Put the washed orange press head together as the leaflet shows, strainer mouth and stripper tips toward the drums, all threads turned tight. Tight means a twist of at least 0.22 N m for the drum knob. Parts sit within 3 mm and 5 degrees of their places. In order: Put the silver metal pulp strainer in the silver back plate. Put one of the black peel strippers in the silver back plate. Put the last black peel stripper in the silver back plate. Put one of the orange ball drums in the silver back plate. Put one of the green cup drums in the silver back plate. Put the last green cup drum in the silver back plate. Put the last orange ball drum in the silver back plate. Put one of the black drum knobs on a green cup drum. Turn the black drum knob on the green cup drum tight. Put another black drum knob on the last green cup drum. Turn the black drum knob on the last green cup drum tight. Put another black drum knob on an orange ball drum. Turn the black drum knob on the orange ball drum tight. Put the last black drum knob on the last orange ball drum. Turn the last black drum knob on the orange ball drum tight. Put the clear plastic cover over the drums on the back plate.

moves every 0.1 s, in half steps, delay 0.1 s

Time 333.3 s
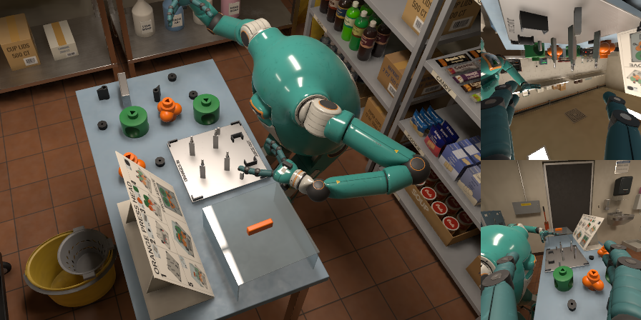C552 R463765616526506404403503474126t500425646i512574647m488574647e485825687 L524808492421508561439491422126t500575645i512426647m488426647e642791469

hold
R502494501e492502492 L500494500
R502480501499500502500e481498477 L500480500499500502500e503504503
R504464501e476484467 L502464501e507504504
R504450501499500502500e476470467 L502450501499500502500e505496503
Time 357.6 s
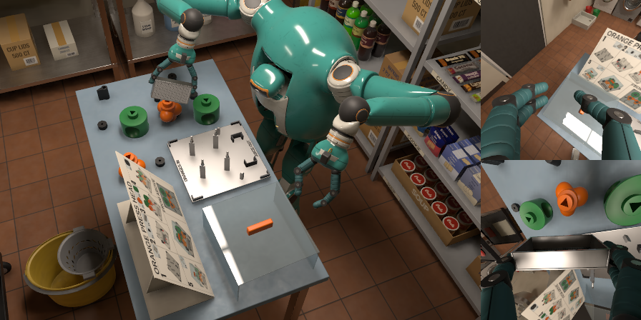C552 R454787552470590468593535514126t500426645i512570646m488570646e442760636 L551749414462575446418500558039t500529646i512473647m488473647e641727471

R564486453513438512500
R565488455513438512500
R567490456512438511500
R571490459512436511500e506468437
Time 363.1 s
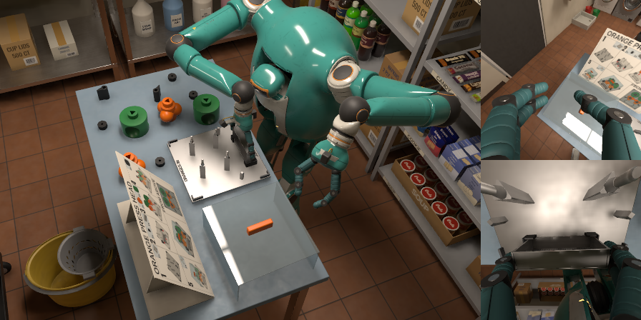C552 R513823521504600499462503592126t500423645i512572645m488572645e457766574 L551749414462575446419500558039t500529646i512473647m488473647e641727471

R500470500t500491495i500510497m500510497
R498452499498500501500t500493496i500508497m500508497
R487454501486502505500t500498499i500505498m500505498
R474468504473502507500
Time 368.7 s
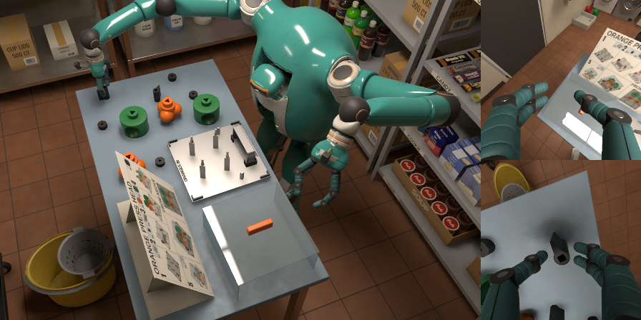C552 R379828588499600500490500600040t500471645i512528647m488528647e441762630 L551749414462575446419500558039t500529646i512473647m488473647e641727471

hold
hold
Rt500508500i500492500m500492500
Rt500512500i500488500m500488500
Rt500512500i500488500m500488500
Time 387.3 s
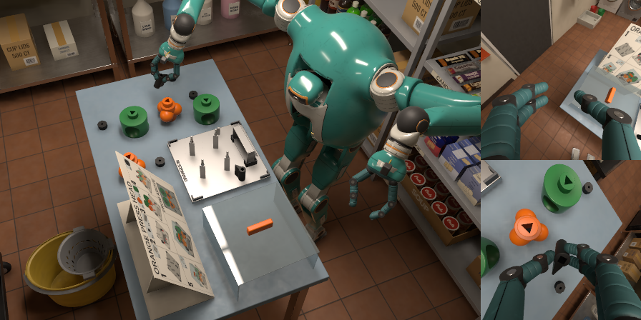C552 R438803579457589486415465540014t500484645i512513645m488516646e486741657 L584749407462575446418500557039t500529646i512473647m488473647e674727464

R550482466461554500500
R549486463460554494500t500513494i500492497m500487495
R548490465460554487500t500512496i500494498m500488496
R548492465460554485500t500513494i500493497m500487495e491498485
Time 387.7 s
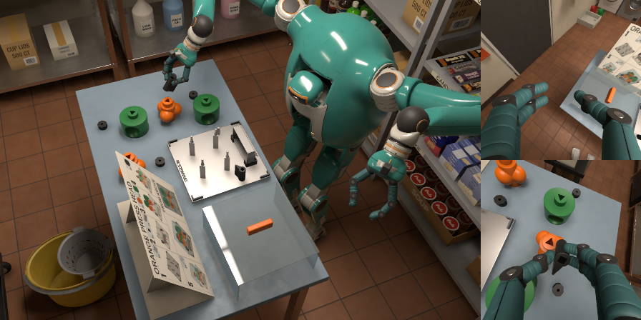C552 R449799571450584479439484578013t500484644i512513645m488516646e486741658 L584749407462575446418500557039t500529646i512473647m488473647e674727464

R546494465464554480500t500515494i500491497m500485495
R546494465465554476500t500517493i500490496m500484494
R546500465468552473500
R546498467470552472500
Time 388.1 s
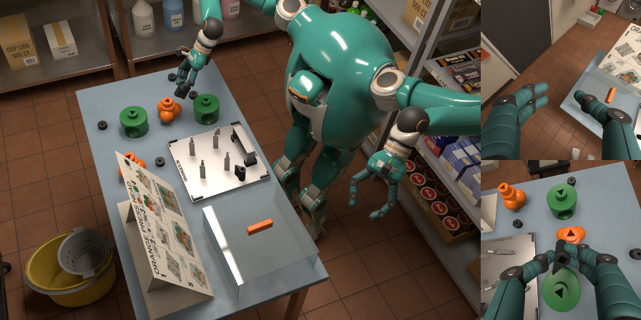C552 R459798564454585475475515596013t500485644i512513645m488516647e484741653 L584749407462575446418500557039t500529646i512473647m488473647e674727464

R546500467475554471500m500483493
R546500465477556469500
R547502463479556468500
R547504463481556468500e482506452
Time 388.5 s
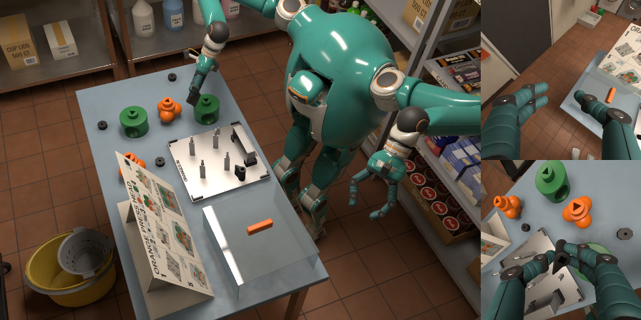C552 R470798556464590475519534592013t500485644i512513645m488516646e479743646 L584749407462575446418500557039t500529646i512473647m488473647e674727464

R547510463486558467500e481506445
R549514463492558467500
R549518461498558467500
R547524461502556468500
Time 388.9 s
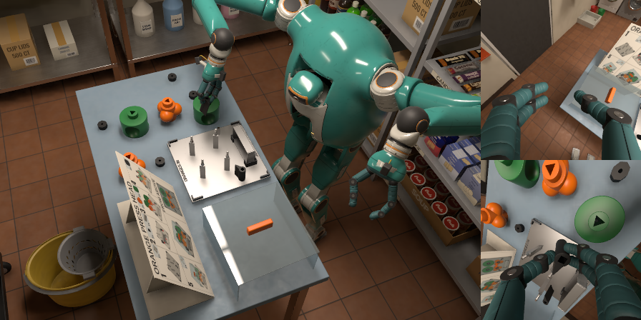C552 R481801548477595479563531571013t500485644i512513645m488516646e475745634 L584749407462575446418500557039t500529646i512473647m488473647e674727464

R542538466510554470500
R534548472516550471500
R519546482519538476500
R508538492517526482500t500514494i500492497m500485494
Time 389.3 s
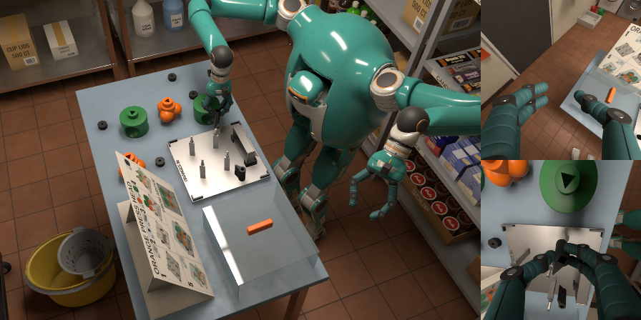C552 R489809541494600494590508543013t500485644i512513645m488516646e472751618 L584749407462575446418500557039t500529646i512473647m488473647e674727464

R503522497511514490500t500510496i500494498m500487495
hold
Rt500511496
hold
hold
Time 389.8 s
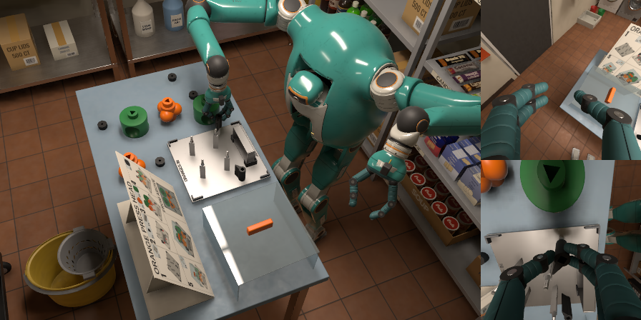C552 R490813541500600501594500535013t500484645i512513646m488516646e472754613 L584749407462575446418500557039t500529646i512473647m488473647e674727464

R498506499496494499500
R498510499495490497500
R500510500497490497500
R500510500497492497500
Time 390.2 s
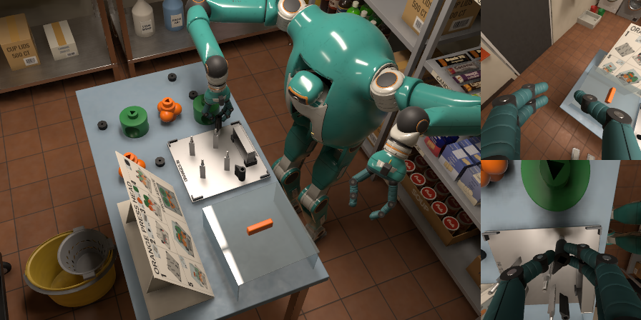C552 R490815540501600498592500539013t500484645i512513646m488516646e472755614 L584749407462575446418500557039t500529646i512473647m488473647e674727464

R500512500499494498500
R500512500
R500512500
R500512500
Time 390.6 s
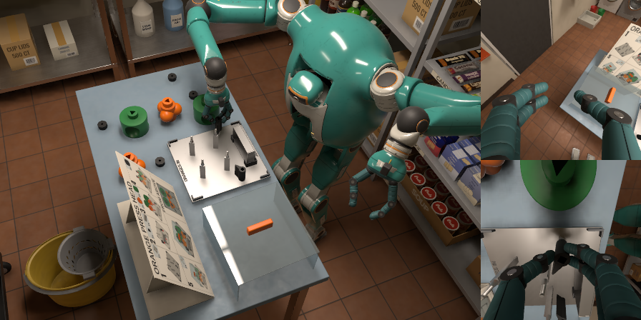C552 R490817540502600498591499542013t500484645i512513646m488516646e472757615 L584749407462575446418500557039t500529646i512473647m488473647e674727464

R500510500
R500510500
R500512500
R500512500
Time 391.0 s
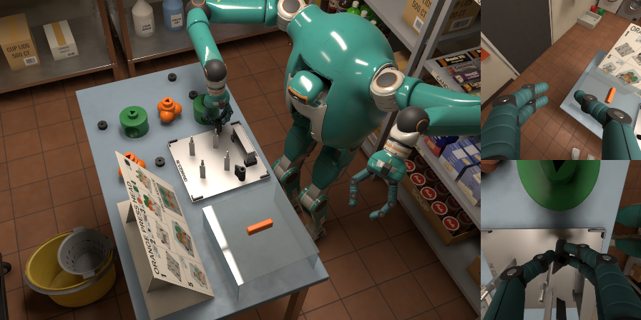C552 R490820540502600498591499542013t500484645i512513646m488516646e472758615 L584749407462575446418500557039t500529646i512473647m488473647e674727464

R500512500
R500512500
R500510500i500495498
R500510500
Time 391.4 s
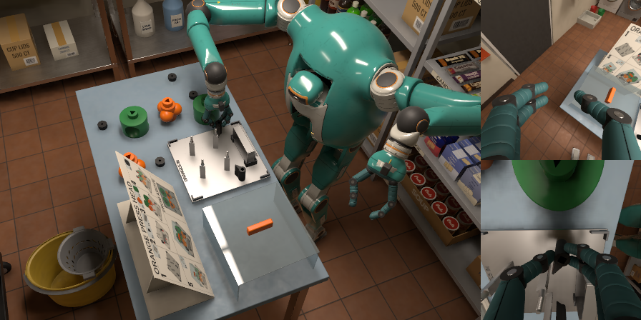C552 R490822541502600498591499542013t500484645i512513646m488516646e472760615 L584749407462575446418500557039t500529646i512473647m488473647e674727464

R500512500
R500512500
R500512500
R500510500
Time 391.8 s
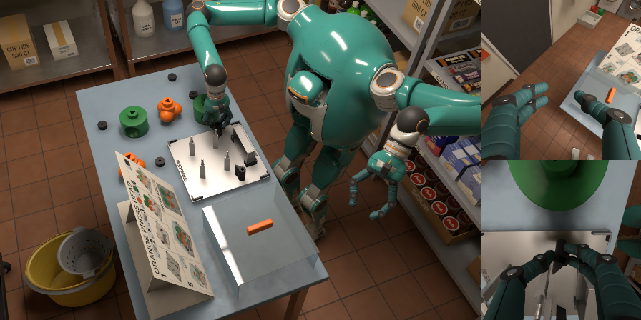C552 R490825541502600498591499542013t500484645i512513646m488516646e472761615 L584749407462575446418500557039t500529646i512473647m488473647e674727464

R500508500t500512495i500494498m500486494
R500496500t500514494i500492498m500485494
hold
hold
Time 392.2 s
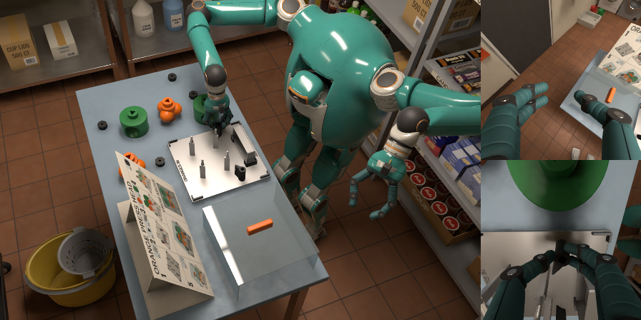C552 R490824541502600498591499542013t500484645i512513646m488516646e472761615 L584749407462575446418500557039t500529646i512473647m488473647e674727464

hold
hold
hold
R501498498t500507497i500496498m500492497
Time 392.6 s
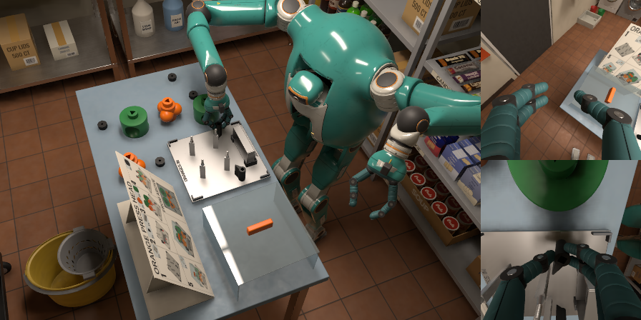C552 R490824541502600498591499542013t500484645i512513646m488516646e472761615 L584749407462575446418500557039t500529646i512473647m488473647e674727464

Rt500499500i500499500m500499500
Rt500498500i500502500m500501500
R500498500t500498500i500503500m500503500
R498496499t500497500i500504500m500504500
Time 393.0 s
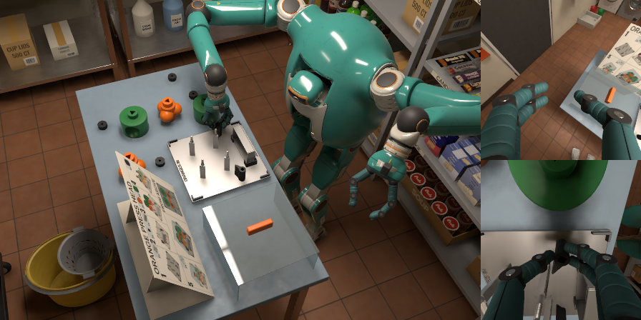C552 R490824541502600498591499542017t500482645i512514646m488518647e472761614 L584749407462575446418500557039t500529646i512473647m488473647e674727464

R498492499t500492500i500511500m500508500
R500474500t500484500i500521500m500515500
R498456501498500501500t500484500i500520500m500515500
R483450510489500512500i500513500
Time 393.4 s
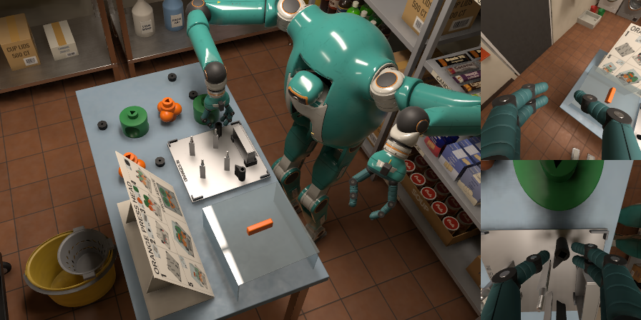C552 R490820540502600497591499542040t500471645i512528646m488528647e472760615 L584749407462575446418500557039t500529646i512473647m488473647e674727464

R463454521482500520500i500505500
R442462530481500524500i500501500
R426470537483502525500
R417476540490502522500
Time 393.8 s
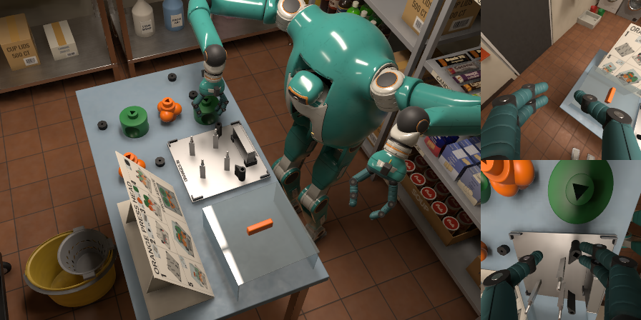C552 R480811545487598485589518541056t500463645i512536646m488536647e473753625 L584749407462575446418500557039t500529646i512473647m488473647e674727464

R415478542495500517500
R411482541499500510500
R411486541505502503500
R413490539512502493500
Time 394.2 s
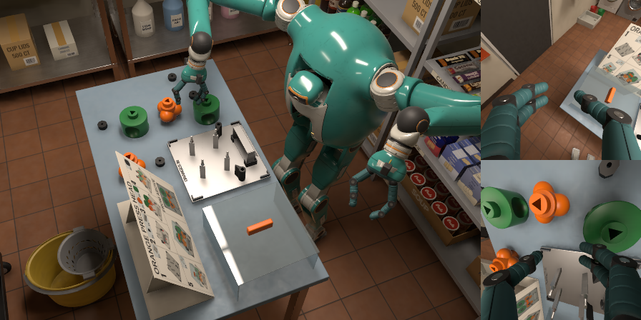C552 R461806554477596483587528540056t500463645i512536646m488536647e476750638 L584749407462575446418500557039t500529646i512473647m488473647e674727464

R416494536517500484500
R429502527518500478500
R447508519517500475500e490502460
R468514512512500478500
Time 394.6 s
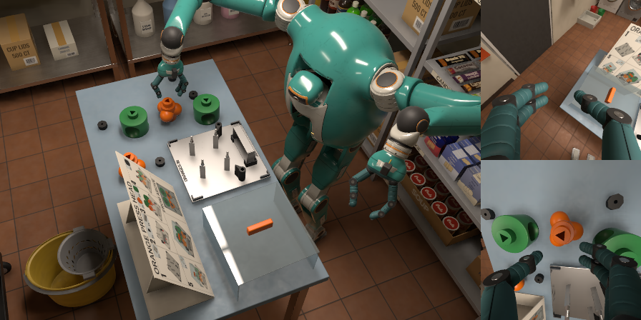C552 R444806562490599494590512542056t500463645i512536646m488536647e475750637 L584749407462575446418500557039t500529646i512473647m488473647e674727464

R484514506508500484500
R495512503
R498504499502500499500
R500500500
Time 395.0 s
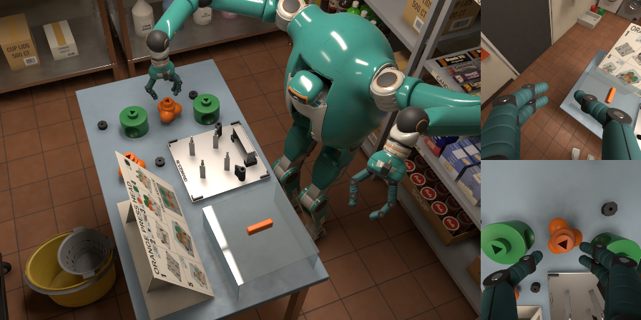C552 R441808563500600499591500542056t500463645i512536646m488536647e474751631 L584749407462575446418500557039t500529646i512473647m488473647e674727464

hold
R502504501
R503526505
R504546507
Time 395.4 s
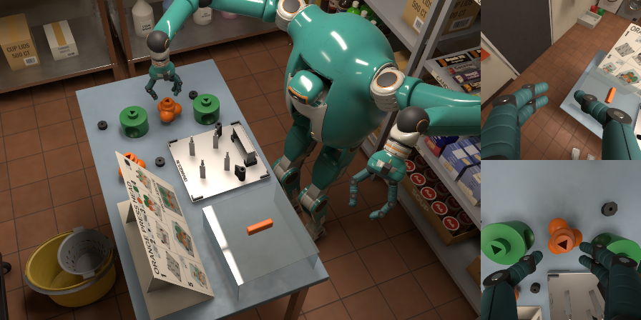C552 R442809563500600500591500542056t500463645i512536646m488536647e474751631 L584749407462575446418500557039t500529646i512473647m488473647e674727464

R503552505
R501544502
R500526500
hold
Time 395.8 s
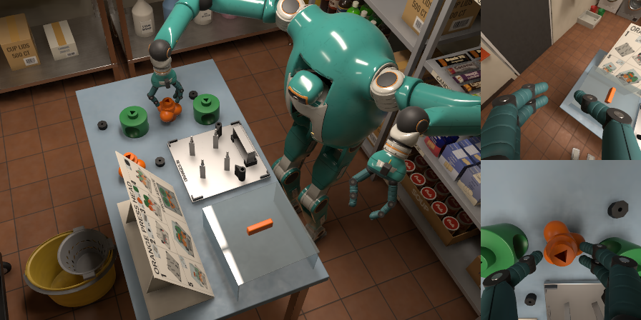C552 R442819564500600500591500542056t500463645i512536646m488536647e474755632 L584749407462575446418500557039t500529646i512473647m488473647e674727464

hold
hold
Rt500508500i500492500m500491500
Rt500512500i500488500m500488500
Rt500512500i500488500m500488500
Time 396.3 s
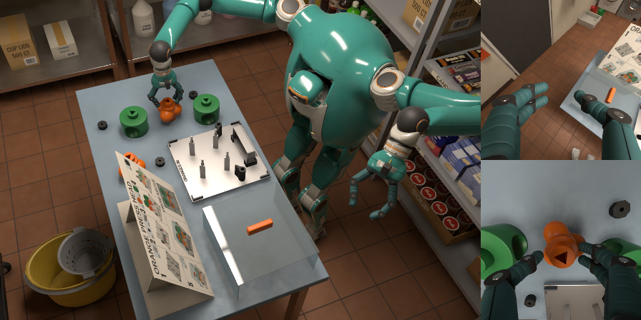C552 R442819564500600500591500542049t500467645i512533646m488532647e474756632 L584749407462575446418500557039t500529646i512473647m488473647e674727464

Rt500503500i500498500m500497500
Rt500511497i500491498m500490497
R500500500t500520492i500485495m500483494
Rt500518494i500486496m500485495
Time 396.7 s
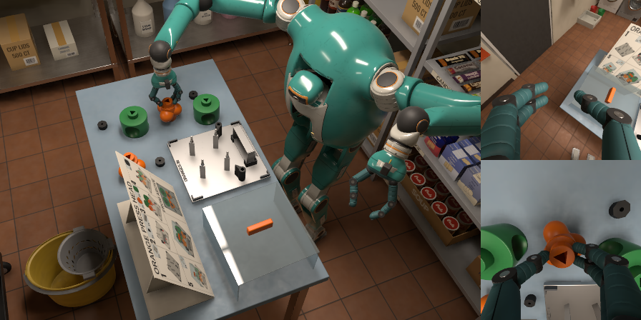C552 R442819564500600500591500542031t500476645i512524646m488524646e474756632 L584749407462575446418500557039t500529646i512473647m488473647e674727464

Rt500517494i500487496m500485496
R500490500499500504500t500518493i500486496m500484495
R502472501496500509500t500520493i500485496m500483495
R504458499492500516500
R507452496487500526500t500522492i500483495m500481494
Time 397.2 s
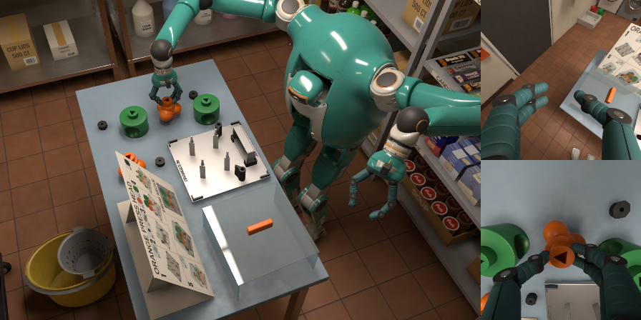C552 R442817564497600499591504542029t500477644i512523646m488523646e474755633 L584749407462575446418500557039t500529646i512473647m488473647e674727464

R515452491484498531500t500524490i500481494m500479493
R524450486484498531500t500525489i500480493m500478492
R536448474482498528500t500524490i500481494m500479493
R550444459481496526500t500523490i500482494m500480493
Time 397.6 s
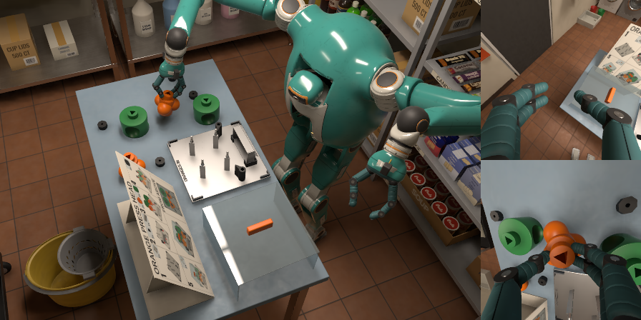C552 R445807562476596488587527541029t500477644i512523646m488523646e477749641 L584749407462575446418500557039t500529646i512473647m488473647e674727464

R563444448481496518500t500522491
R569448442485496509500i500483494m500481494
R574456437490494499500t500521491e487486453
R575460433493494494500e485486440
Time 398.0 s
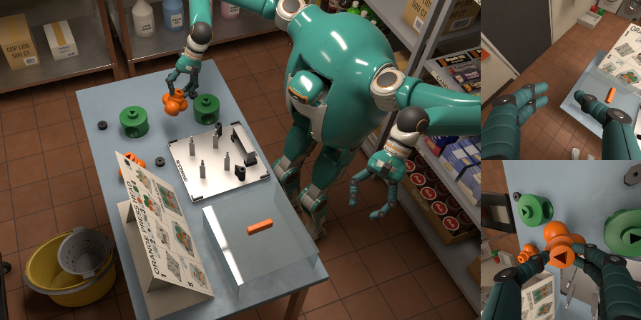C552 R457795551463590475581544539029t500477645i512523646m488523646e477746640 L584749407462575446418500557039t500529646i512473647m488473647e674727464

R575466433500494485500e485488424
R574468432508494479500
R568474437515496475500
R560482445521496475500
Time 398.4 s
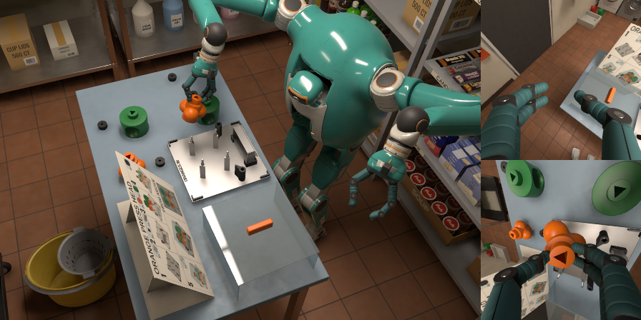C552 R474787537473593473583536542029t500477644i512523646m488523646e474743625 L584749407462575446418500557039t500529646i512473647m488473647e674727464

R547490454525496476500
R537498460527498476500
R528506472524500479500t500520492i500484495m500482494
R517512484519500484500
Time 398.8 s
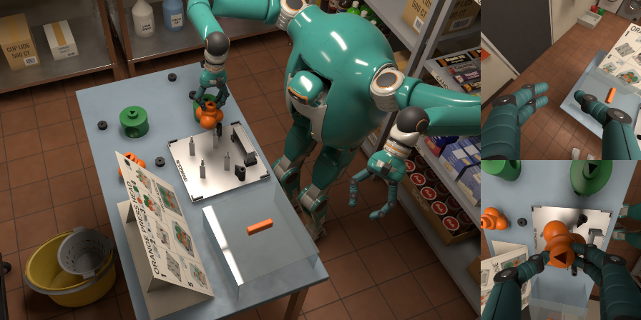C552 R485785526492599490587512548029t500477644i512523646m488523646e474742604 L584749407462575446418500557039t500529646i512473647m488473647e674727464

R508510492513500491500
hold
hold
hold
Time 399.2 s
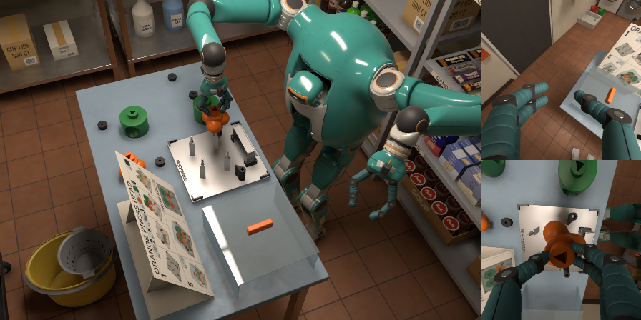C552 R488787524500600500587500549029t500477645i512523646m488523646e475743596 L584749407462575446418500557039t500529646i512473647m488473647e674727464

R500502500
R499506502
R501508502498498499500
R501510502
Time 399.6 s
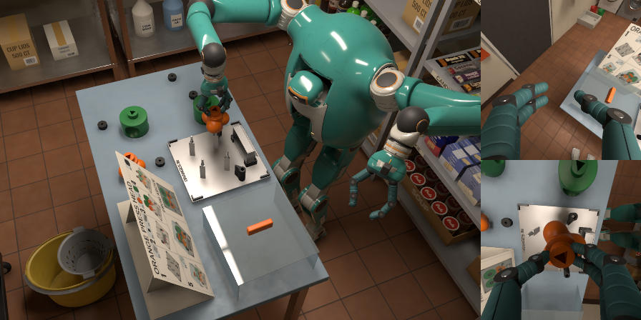C552 R488788524500600500587500549029t500477645i512523646m488523646e475743597 L584749407462575446418500557039t500529646i512473647m488473647e674727464

R501510502
R501510502
R502510501
R500510500
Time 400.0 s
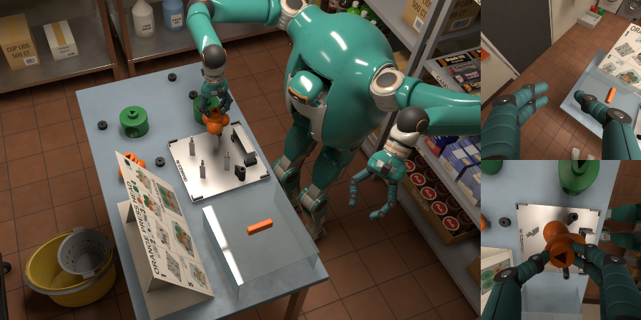C552 R488790525500600499587500550029t500477645i512523646m488523646e475745598 L584749407462575446418500557039t500529646i512473647m488473647e674727464

R500510500
R500510500
R500510500
R500510500
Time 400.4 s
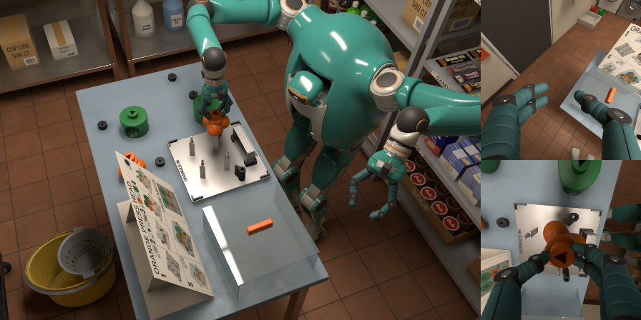C552 R488793525500600499587500550029t500477645i512523646m488523646e475746598 L584749407462575446418500557039t500529646i512473647m488473647e674727464

R500510500
R500510500
R502510501
R502510501
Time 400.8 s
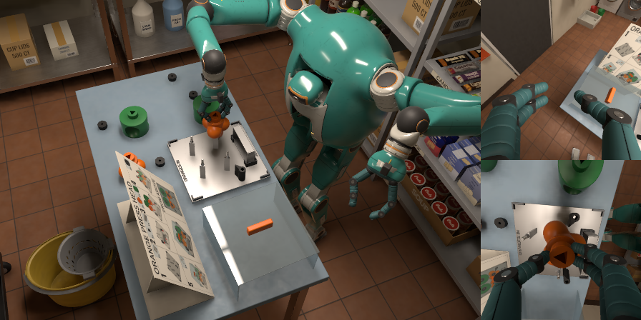C552 R488795525500600499587500550029t500477645i512523646m488523646e474747598 L584749407462575446418500557039t500529646i512473647m488473647e674727464

R500508500
R500508500
R500510500
R500510500
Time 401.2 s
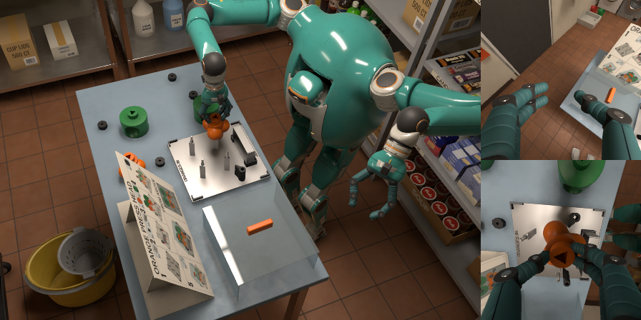C552 R488798525500600499587500550029t500477645i512523646m488523646e474748598 L584749407462575446418500557039t500529646i512473647m488473647e674727464

R500508500
hold
hold
hold
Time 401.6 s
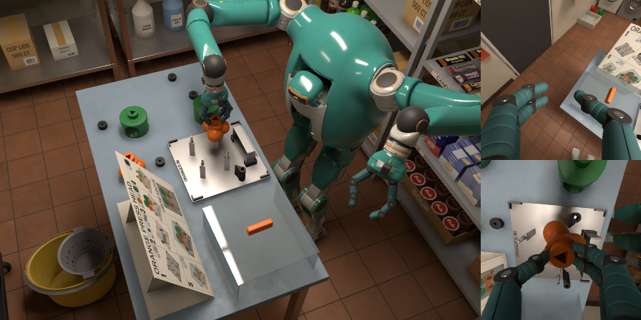C552 R488800525500600499587500550029t500477645i512523646m488523646e474749598 L584749407462575446418500557039t500529646i512473647m488473647e674727464

R500518500
R500538500
R502550501501500498500
R501548498
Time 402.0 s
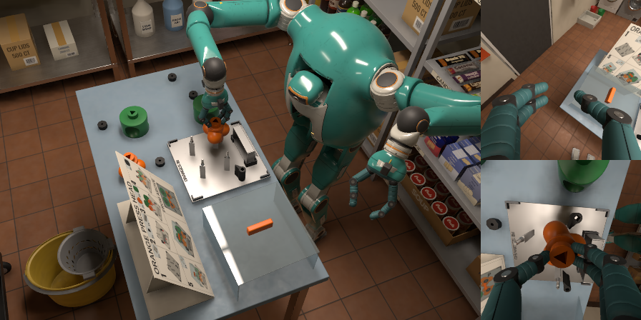C552 R488804525500600500587500550029t500477645i512523646m488523646e474752598 L584749407462575446418500557039t500529646i512473647m488473647e674727464

R500544500
R500536500
R502526501
R502516501
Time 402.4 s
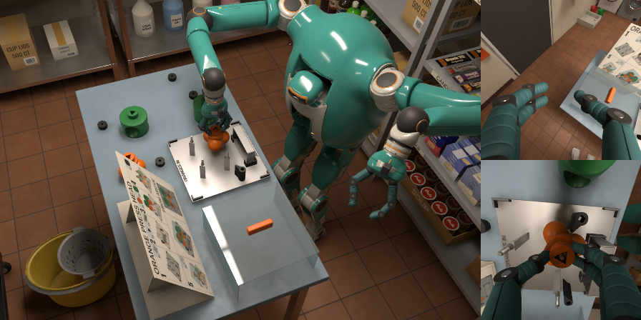C552 R488814525501600500587500550029t500477645i512523646m488523646e474757598 L584749407462575446418500557039t500529646i512473647m488473647e674727464

hold
R500502500
hold
hold
R499502502t500515495i500488496m500487496
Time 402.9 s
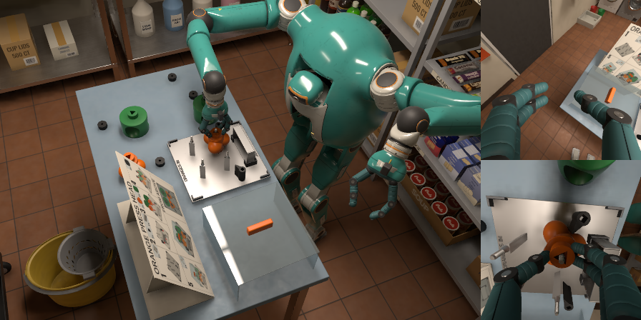C552 R488816524501600499587500550029t500477645i512523646m488523646e474758598 L584749407462575446418500557039t500529646i512473647m488473647e674727464

Rt500505499i500496499m500495499
Rt500499500i500501500m500501500
Rt500498500i500502500m500502500
R500500500t500497500i500503500m500503500
R500494500t500497500i500504500m500504500
R500474500498500501500t500489500i500510500m500512500
R498456506495500505500i500510500m500510500
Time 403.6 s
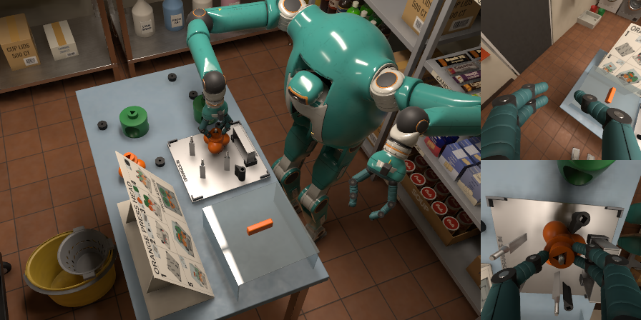C552 R488815525501600500587500550036t500473645i512526646m488526646e474758598 L584749407462575446418500557039t500529646i512473647m488473647e674727464

R495452528487500511500m500507500
R490460553479500515500
R482472578484500514500
R478484593494500509500e502476604
